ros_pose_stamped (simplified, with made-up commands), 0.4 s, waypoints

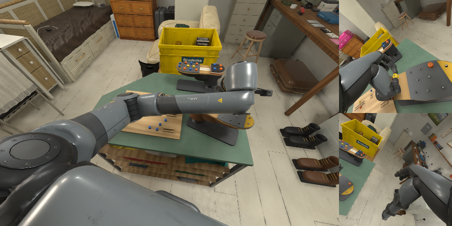R 505 -335 1282, 0 0 -100, 100 0 0, 96, tips 17 -13 122, 29 106 123, 6 107 125, -18 107 121. L 559 -47 954, 0 0 -100, -99 -15 0, 4, tips 17 -31 107, 25 -57 109, 6 -45 65, -13 -42 58. Base. Head 21 53. Camera 120 27 1365, 57 22 -79, 36 -93 0
right_pose: {position: {x: 0.5053, y: -0.3353, z: 1.2818}, orientation: {x: 0.707, y: 0.707, z: -0.001, w: 0.000}}
right_gripper: {position: 0.0960}
right_thumb: {thumb_x: 0.0168, thumb_y: -0.0127, thumb_z: 0.1219}
right_index: {index_x: 0.0291, index_y: 0.1060, index_z: 0.1235}
right_middle: {middle_x: 0.0056, middle_y: 0.1070, middle_z: 0.1246}
right_ring: {ring_x: -0.0180, ring_y: 0.1068, ring_z: 0.1211}
left_pose: {position: {x: 0.5588, y: -0.0471, z: 0.9535}, orientation: {x: -0.758, y: 0.653, z: 0.000, w: 0.002}}
left_gripper: {position: 0.0036}
left_thumb: {thumb_x: 0.0173, thumb_y: -0.0310, thumb_z: 0.1069}
left_index: {index_x: 0.0249, index_y: -0.0573, index_z: 0.1087}
left_middle: {middle_x: 0.0056, middle_y: -0.0449, middle_z: 0.0651}
left_ring: {ring_x: -0.0135, ring_y: -0.0423, ring_z: 0.0579}
base: {forward: 0.0000, left: 0.0000, turn_left: 0.000}
head: {pan: 0.369, tilt: 0.918}

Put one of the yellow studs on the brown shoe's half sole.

right_pose: {position: {x: 0.5053, y: -0.3352, z: 1.2819}, orientation: {x: 0.707, y: 0.707, z: 0.000, w: 0.000}}
left_pose: {position: {x: 0.5456, y: -0.1172, z: 0.9255}, orientation: {x: -0.751, y: 0.661, z: -0.001, w: 0.002}}
left_gripper: {position: 0.0000}
left_thumb: {thumb_x: 0.0181, thumb_y: -0.0343, thumb_z: 0.1058}
left_index: {index_x: 0.0250, index_y: -0.0542, index_z: 0.1073}
left_middle: {middle_x: 0.0056, middle_y: -0.0449, middle_z: 0.0650}
left_ring: {ring_x: -0.0134, ring_y: -0.0423, ring_z: 0.0578}
